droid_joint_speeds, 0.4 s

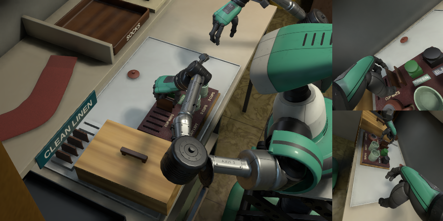R joints -7 80 60 121 116 -89 -23, 411 -322 959, 1 0 -100, 58 82 0, 62, tips 15 8 124, 24 85 125, 6 85 125, -10 40 66, -22 39 59. L joints 133 33 -98 119 68 -79 85, 526 8 898, 8 -1 -100, -99 8 -8, 37, tips 16 -11 124, 15 -82 126, 6 -45 63, -10 -43 56, -22 -42 51. Torso joints 104. Base. Camera 202 840 1866, 24 -61 -76, -93 -36 0

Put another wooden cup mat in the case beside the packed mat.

[0.00, -0.01, 0.00, 0.01, 0.00, -0.01, 0.00, 0.36, 0.000, 0.000, 0.000, 0.000, 0.000, 0.000, 0.000, 0.000, 0.000, 0.000, 0.000, 0.000, 0.000, 0.000, 0.000, -0.07, -0.03, 0.00, -0.11, 0.08, 0.02, -0.09, 0.77, -0.004, 0.000, -0.002, 0.000, 0.000, 0.000, 0.000, 0.000, 0.000, 0.000, 0.000, 0.000, 0.000, 0.000, 0.000, 0.000, 0.000, 0.000, 0.000]
